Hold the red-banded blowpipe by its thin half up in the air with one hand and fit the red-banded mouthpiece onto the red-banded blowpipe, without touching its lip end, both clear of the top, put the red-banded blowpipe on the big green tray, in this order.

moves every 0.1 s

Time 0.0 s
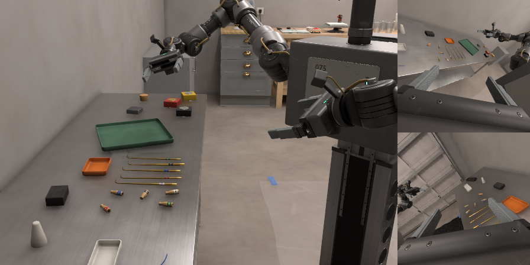C521 R467577591486525404408533522110e539525667 L550573464442537572564466569110e643584401

R502500500 L502501500
R502503496
R502509492500502499500
R501519481498505497500 L502500500
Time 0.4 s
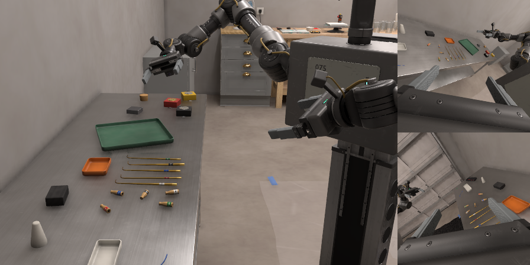C521 R467579589485526404409533523110e538525667 L550573464442537572564466569110e643584401

R500529470495509495500
R499538459492512493500
R498543455491514491500
R498545453490515489500
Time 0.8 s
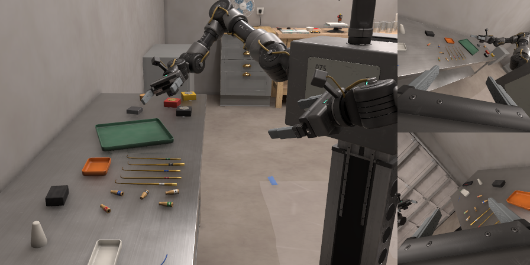C521 R466592576475519405415543531110e528534667 L550573464442537572564466569110e642584401

R499546452490515488500
R501547451491515487500
R501547450493515485500
R503548450495514483500 L502501500
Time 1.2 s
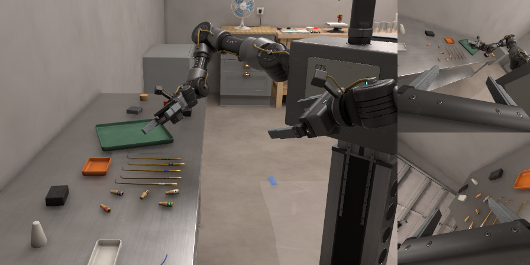C521 R466609557459514410432561540110e511555661 L550573464442537572564466569110e642584401

R504549451497513480500
R507549454501511478500
R510547457506509475500
R512539466512506476500
